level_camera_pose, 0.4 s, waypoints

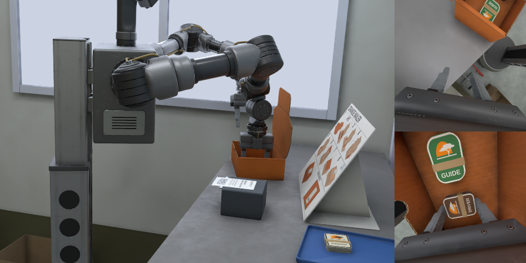R 218 480 1620, 0 100 0, 100 0 2, 65. L 210 391 1932, 4 96 -27, -95 -5 -31, 50. Base. Camera 500, 1 22 98, 100 -4 0
R555620655500600500600500502065 L553598733504596473405495469050 B500500500

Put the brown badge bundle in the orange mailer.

R555620655500600499600500502080
